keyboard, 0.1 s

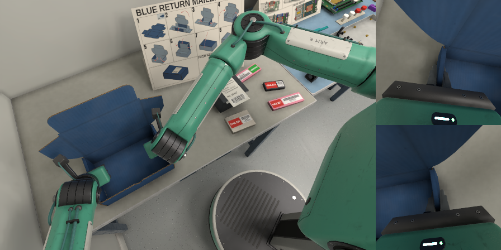R -89 656 267, -24 88 41, 86 0 51, 9. L -297 662 157, -27 84 46, 86 0 51, 9. Base. Camera 690, 1 89 45, 100 -2 0

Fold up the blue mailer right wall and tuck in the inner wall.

R> x8 L> x7
